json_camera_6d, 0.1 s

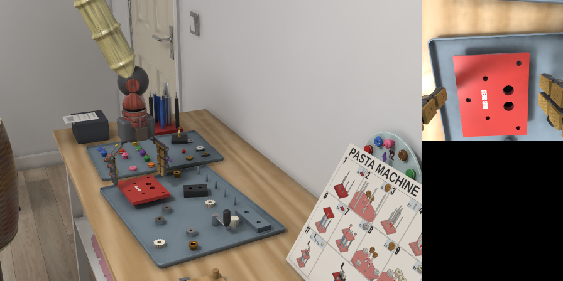R -199 104 1615, 1 93 37, 89 -18 42, 124. Base. Camera 745, -1 -93 -37
{"arm": {"position": [-0.199, 0.104, 1.615], "rotation": [-0.459, -0.323, 0.828, 0.889, -0.179, 0.422], "gripper": 0.124}, "base": [0.000, 0.000, 0.000]}

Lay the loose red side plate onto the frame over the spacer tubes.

{"arm": {"position": [-0.199, 0.120, 1.621], "rotation": [-0.457, -0.322, 0.829, 0.889, -0.180, 0.421], "gripper": 0.124}, "base": [0.000, 0.000, 0.000]}
